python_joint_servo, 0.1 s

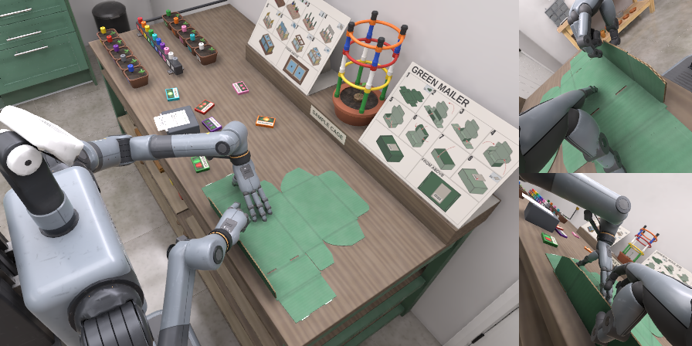R joints -5 19 -51 133 -14 -57 24, 425 37 857, 35 23 -91, 76 49 42, 25, tips 19 17 109, 26 73 108, 6 44 75, -13 40 67. L joints 27 43 -28 108 74 -85 -45, 516 156 803, 1 14 -99, -2 99 14, 96, tips 15 14 121, 33 -143 96, 6 -157 97, -22 -145 97. Torso joints 589. Base. Camera 144 -531 1819, 35 56 -75, 86 -51 2
right.servo_j([-0.084, 0.330, -0.890, 2.320, -0.249, -1.000, 0.426])
right.gripper.move(0.025)
right.move_thumb(0.019, 0.017, 0.109)
right.move_index(0.026, 0.073, 0.108)
right.move_middle(0.006, 0.044, 0.075)
right.move_ring(-0.013, 0.040, 0.067)
left.servo_j([0.473, 0.756, -0.486, 1.878, 1.283, -1.487, -0.791])
left.gripper.move(0.096)
left.move_thumb(0.015, 0.014, 0.121)
left.move_index(0.033, -0.143, 0.096)
left.move_middle(0.006, -0.157, 0.097)
left.move_ring(-0.022, -0.145, 0.097)
torso.move(0.589)
base.move(0.000, 0.000, 0.000)

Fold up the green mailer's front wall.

right.servo_j([0.009, 0.342, -0.798, 2.267, -0.096, -1.038, 0.391])
right.gripper.move(0.021)
right.move_thumb(0.017, 0.021, 0.107)
right.move_ring(-0.013, 0.040, 0.066)
left.servo_j([0.470, 0.750, -0.500, 1.847, 1.286, -1.486, -0.816])
left.move_thumb(0.017, 0.011, 0.122)
left.move_middle(0.006, -0.152, 0.103)
left.move_ring(-0.022, -0.144, 0.097)
